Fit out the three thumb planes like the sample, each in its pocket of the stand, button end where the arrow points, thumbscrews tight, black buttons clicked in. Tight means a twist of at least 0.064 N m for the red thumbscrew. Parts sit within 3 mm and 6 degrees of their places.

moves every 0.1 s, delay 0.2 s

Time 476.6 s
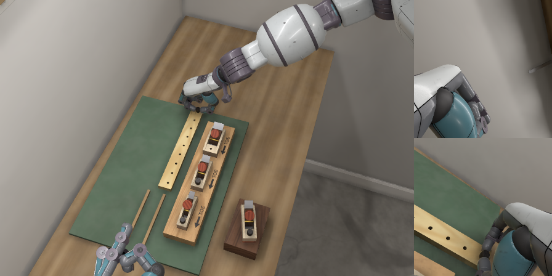C555 R493774474500600500405500532003t524540633i527572635m509554580e619669486 L466676322504483598600502496000t529446600i526440654m508446593e557743194

R500480497
R501475493m500501499
R503468486e508486502
R505463478e509485502
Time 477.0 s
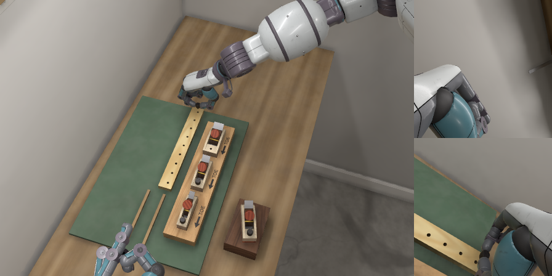C555 R493766473500600500405500532003t524540633i527572635m509555579e622666487 L466676322504483598600502496000t529446600i526440654m508446593e558743194

R507466469e507488501
R509474461e506492501
R510485455e500497500
R511495451e494501499
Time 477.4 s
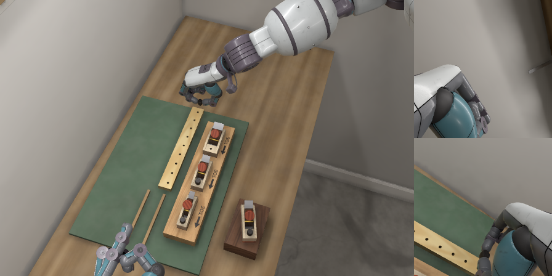C555 R496753461499600500405499532003t524540633i527572635m509556579e625661487 L466675322504483598600502496000t529446600i526440654m508446593e557743194

R511506450500500500500e489506498
R511516453e486509498
R510525461e484513497
R507528470500500500500e484514497
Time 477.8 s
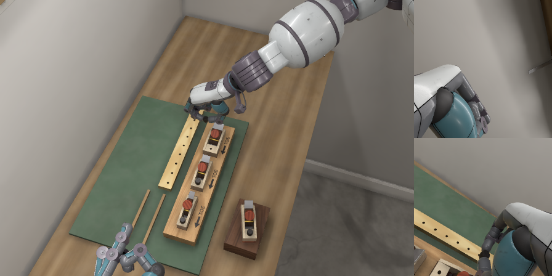C555 R501756439499600500405499532003t524540633i527572635m509556579e622663487 L466676322504483598600502496000t529446600i526440654m508446593e558743194

R505525481
R503519490
R500508497
hold
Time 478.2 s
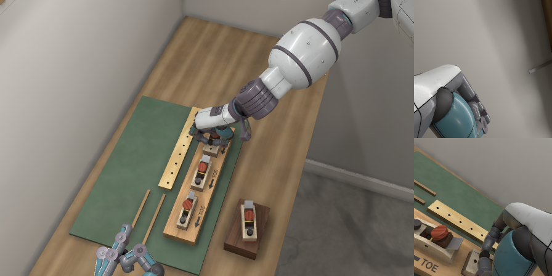C555 R503764432499600501405499532003t524540633i527572635m509556579e617668486 L466676322504483598600502496000t529446600i526440654m508446593e557743194

hold
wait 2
R501501500
R502502500500501501500
R501503500
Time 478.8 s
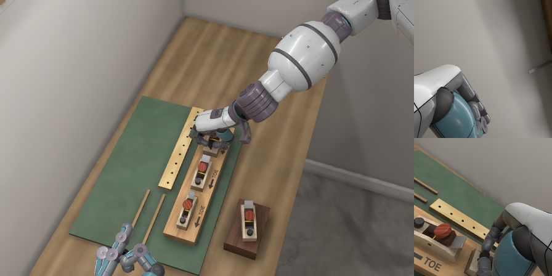C555 R503765432499600500405499532003t524540633i527572635m509556579e617669486 L466676322504483598600502496000t529446600i526440654m508446593e557743194

hold
R500502500
R500502500
R500503500
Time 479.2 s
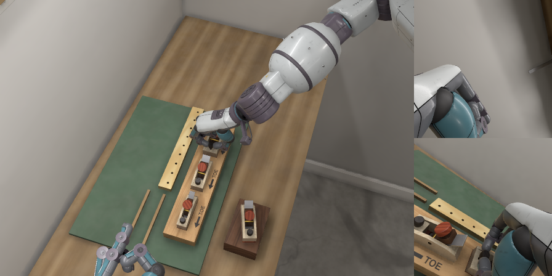C555 R503766432498600500406498533003t524540633i527572635m509556579e617669486 L466676322504483598600502496000t529446600i526440654m508446593e557743194

R500502500
R500502500
R500500500
R500499500
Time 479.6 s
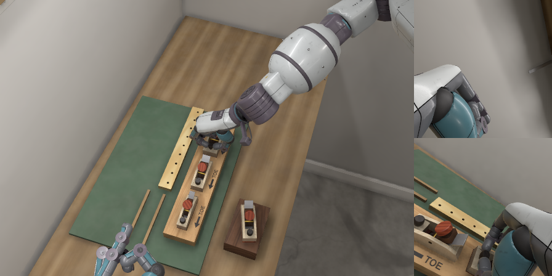C555 R503767432498600500406498533003t524540633i527572635m509556579e617670486 L466676322504483598600502496000t529446600i526440654m508446593e557743194

hold
hold
Rt502504499
hold
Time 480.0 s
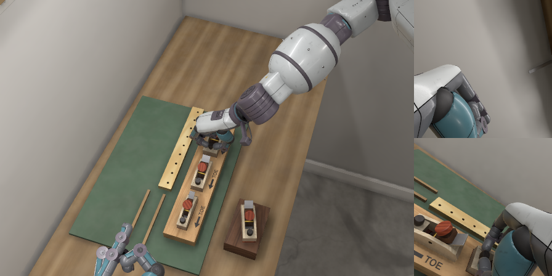C555 R503767432498600500406498533003t524540633i527572635m509556579e617670486 L466676322504483598600502496000t529446600i526440654m508446593e557743194

hold
R500498500
hold
R500498501500499499500
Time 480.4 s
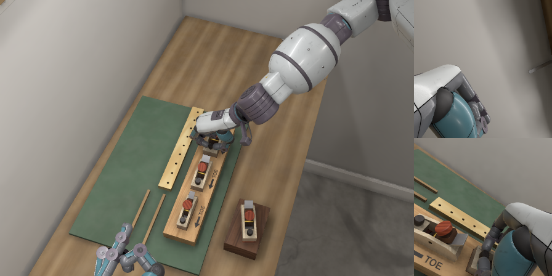C555 R503767432499600500406498533003t525540633i527572635m509556579e617670486 L466676322504483598600502496000t529446600i526440654m508446593e557743194

R500500502
R499501501
R499502500
R500502500
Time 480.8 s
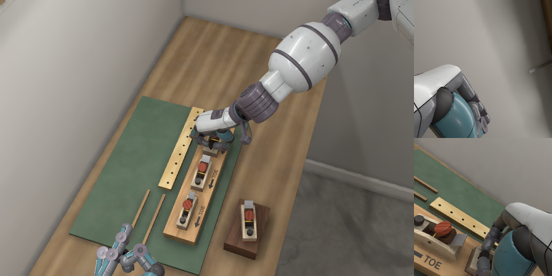C555 R503766432499600500405499532003t525540633i527572635m509556579e617669486 L466676322504483598600502496000t529446600i526440654m508446593e557743194

R500500500
hold
hold
hold
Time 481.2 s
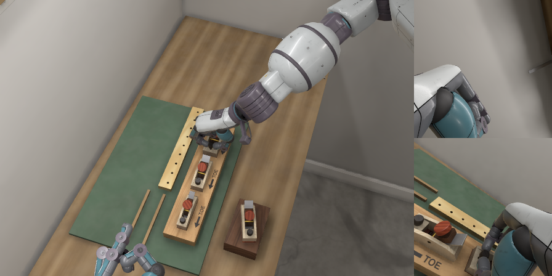C555 R503766432499600500405499532003t526540633i527572635m509556579e617669486 L466676322504483598600502496000t529446600i526440654m508446593e557743194

hold
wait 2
R500499500
R500498500
R501499499
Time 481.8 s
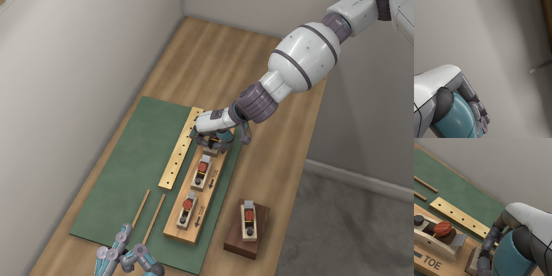C555 R503766432499600500405499532003t526540633i527572635m509556579e617669486 L466676322504483598600502496000t529446600i526440654m508446593e557743194

R502500498500500501500
R501502498
R500502500
R500503500
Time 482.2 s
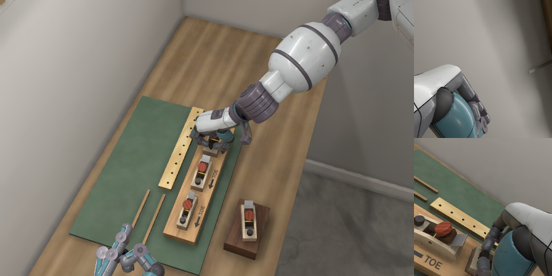C555 R503766432498600501405498532003t526540633i527572635m509556579e617670486 L466676322504483598600502496000t529446600i526440654m508446593e557743194

hold
R500502500
R500500500
hold
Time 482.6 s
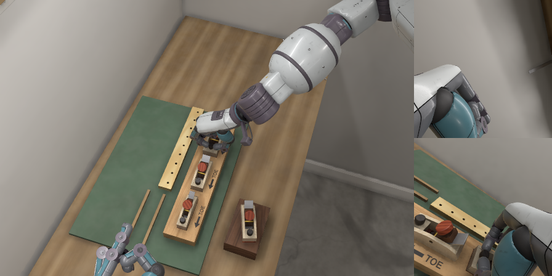C555 R503767432498600500405498532003t526540633i527572635m509556579e617670486 L466676322504483598600502496000t529446600i526440654m508446593e557743194

hold
hold
hold
hold
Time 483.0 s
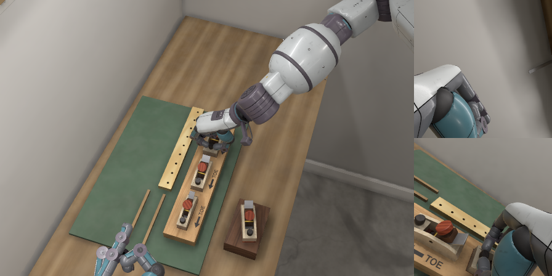C555 R503767432498600500405498532003t526540633i527572635m509556579e617670486 L466676322504483598600502496000t529446600i526440654m508446593e557743194

hold
R500498500
hold
R500498501t500504498
R500500501
R500501501
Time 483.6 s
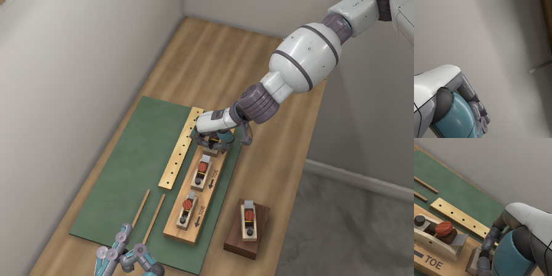C555 R503766432499600500405498532003t525540633i527572635m509556579e617670486 L466676322504483598600502496000t529446600i526440654m508446593e557743194

R500502500500500499500
R500502500
R500502500
R500502500
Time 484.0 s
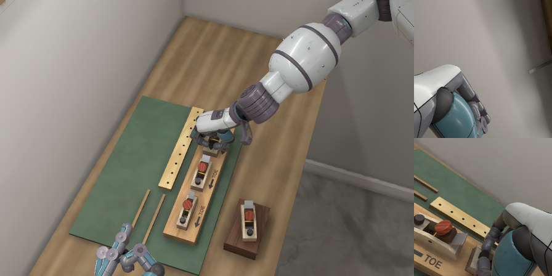C555 R503767432499600500405499532003t525540633i527572635m509556579e617670486 L466676322504483598600502496000t529446600i526440654m508446593e557743194

R500502500
R500502500
R500502501
hold
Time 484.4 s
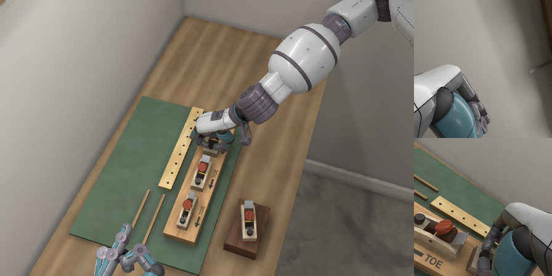C555 R503767432499600500405499532003t525540633i527572635m509556579e617670486 L466676322504483598600502496000t529446600i526440654m508446593e557743194

R500500500
hold
hold
hold
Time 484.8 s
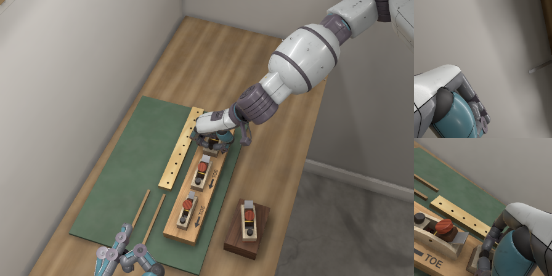C555 R503768432499600500405499532003t525540633i527572635m509556579e617670486 L466676322504483598600502496000t529446600i526440654m508446593e557743194

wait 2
Rt499504499
Rt499502499i500498499
Rt500499500i500501500
hold
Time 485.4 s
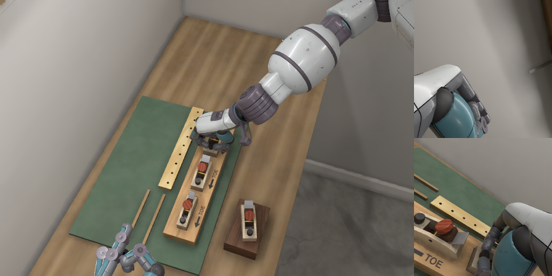C555 R503767432499600500405499532004t525540633i527572635m509556579e617670486 L466676322504483598600502496000t529446600i526440654m508446593e557743194

Rt501499500i500501500
Rt500499500i500501500
Rt500498500i500502500
Rt500493502i499507500m500499502
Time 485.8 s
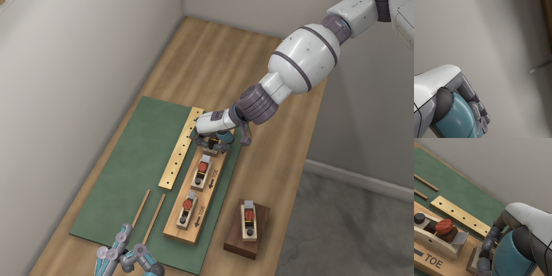C555 R503767432499600500405499532006t525539633i527573635m509556579e617670486 L466676322504483598600502496000t529446600i526440654m508446593e557743194

Ri499508500m500499507
Rt499495501i499505500m500500507
Rt499497500m500500508
R501500500m500500507
